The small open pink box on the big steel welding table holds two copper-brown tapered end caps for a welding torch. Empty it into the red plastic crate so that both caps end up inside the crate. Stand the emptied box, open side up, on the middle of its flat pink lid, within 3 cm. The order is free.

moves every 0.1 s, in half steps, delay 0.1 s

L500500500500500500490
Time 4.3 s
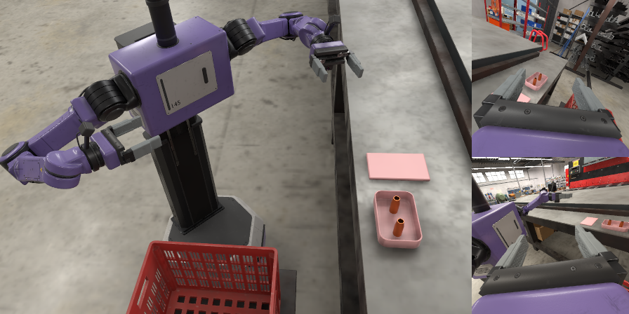C545 R431659440580507559560499420094e327689454 L557663484523508403404488476094e534689615

L501504491504502501500
L505510479510504500491
L512522452520508499500
L519534425531512498490
L524544404538516498500
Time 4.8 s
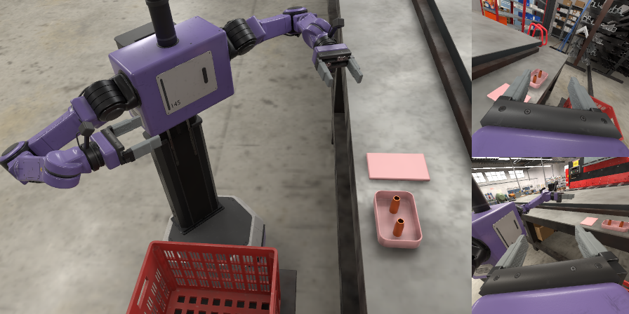C545 R431659440580507559560498420094e327689454 L558665479520516403403490479065e538684613

L526552394541516497491
L527556389541516497500
L527558389541516497490
L526558391541516497500
L526560391541516497491
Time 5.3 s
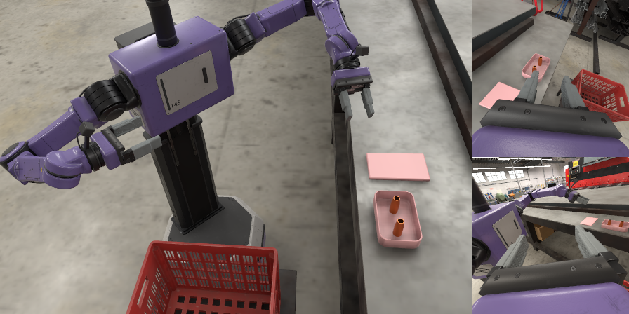C545 R431659440580507559560499420094e327689454 L565679451507549413400498491046e553650582

L523562394541516497500
L522566400541518497490
L517568409541518497500
L514570417541516497500
L507566431538516498500
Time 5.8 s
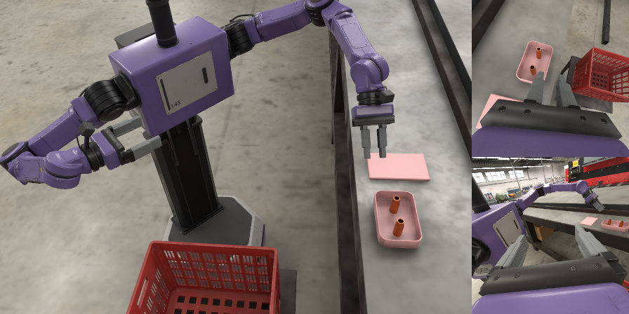C545 R431659440580507559559499420094e327689454 L570694429497575434400500505027e551646546

L503560448536514498500
L500546466528510498500
L499532480518508498500
L499518492510504497500
L501508498
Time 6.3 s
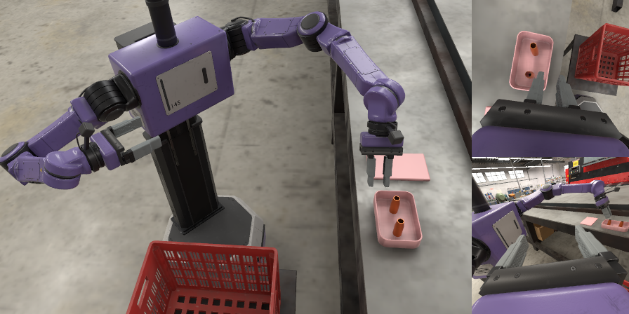C545 R431659440580507559560499420094e327689454 L570704420493587451401499514027e544651527

hold
L502500501500500500500
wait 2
L501510496
L501528491
L500550483
